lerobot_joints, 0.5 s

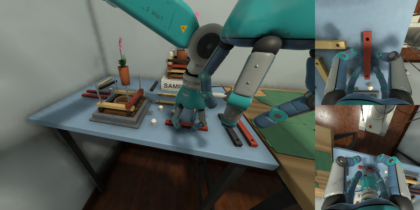R joints 110 38 -94 125 101 -66 44, 301 -59 164, 1 0 -100, 50 86 1, 44, tips 0 -28 123, 28 0 123, 0 29 123, -28 0 123. L joints 95 14 -103 80 -82 61 -53, 427 -16 19, 1 1 -100, -70 -71 -2, 43, tips 0 28 123, 28 0 123, 0 -28 123, -28 0 123. Torso joints 433. Base. Head 12 33. Camera 164 19 246, 82 18 -54, 22 -98 0
{"right_j1.pos": 110.0, "right_j2.pos": 38.0, "right_j3.pos": -93.8, "right_j4.pos": 124.6, "right_j5.pos": 101.2, "right_j6.pos": -65.8, "right_j7.pos": 44.3, "right_grip.pos": 35, "right_thumb_x.pos": 0.0, "right_thumb_y.pos": -28.3, "right_thumb_z.pos": 123.3, "right_index_x.pos": 28.2, "right_index_y.pos": 0.0, "right_index_z.pos": 122.7, "right_middle_x.pos": 0.0, "right_middle_y.pos": 28.6, "right_middle_z.pos": 123.1, "right_ring_x.pos": -28.3, "right_ring_y.pos": 0.0, "right_ring_z.pos": 123.0, "left_j1.pos": 95.2, "left_j2.pos": 14.2, "left_j3.pos": -103.2, "left_j4.pos": 79.6, "left_j5.pos": -81.8, "left_j6.pos": 61.2, "left_j7.pos": -53.2, "left_grip.pos": 34, "left_thumb_x.pos": 0.0, "left_thumb_y.pos": 28.5, "left_thumb_z.pos": 123.3, "left_index_x.pos": 28.4, "left_index_y.pos": 0.0, "left_index_z.pos": 122.7, "left_middle_x.pos": 0.0, "left_middle_y.pos": -28.4, "left_middle_z.pos": 122.7, "left_ring_x.pos": -28.3, "left_ring_y.pos": 0.0, "left_ring_z.pos": 122.7, "t1.pos": 433.5, "forward.pos": 0.0, "left.pos": 0.0, "turn_left.pos": 0.0, "pan.pos": 12.5, "tilt.pos": 32.9}

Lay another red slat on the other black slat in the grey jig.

{"right_j1.pos": 110.0, "right_j2.pos": 38.0, "right_j3.pos": -93.8, "right_j4.pos": 124.5, "right_j5.pos": 101.2, "right_j6.pos": -65.8, "right_j7.pos": 44.3, "right_grip.pos": 35, "right_thumb_x.pos": 0.0, "right_thumb_y.pos": -28.3, "right_thumb_z.pos": 123.3, "right_index_x.pos": 28.8, "right_index_y.pos": 0.0, "right_index_z.pos": 122.7, "right_middle_x.pos": 0.0, "right_middle_y.pos": 28.9, "right_middle_z.pos": 123.2, "right_ring_x.pos": -28.6, "right_ring_y.pos": 0.0, "right_ring_z.pos": 123.1, "left_j1.pos": 94.4, "left_j2.pos": 13.6, "left_j3.pos": -103.5, "left_j4.pos": 78.6, "left_j5.pos": -82.2, "left_j6.pos": 60.8, "left_j7.pos": -54.1, "left_grip.pos": 35, "left_thumb_x.pos": 0.0, "left_thumb_y.pos": 28.6, "left_thumb_z.pos": 122.6, "left_index_x.pos": 28.7, "left_index_y.pos": 0.0, "left_index_z.pos": 122.8, "left_middle_x.pos": 0.0, "left_middle_y.pos": -28.7, "left_middle_z.pos": 122.8, "left_ring_x.pos": -28.7, "left_ring_y.pos": 0.0, "left_ring_z.pos": 122.8, "t1.pos": 433.5, "forward.pos": 0.0, "left.pos": 0.0, "turn_left.pos": 0.0, "pan.pos": 12.4, "tilt.pos": 32.9}
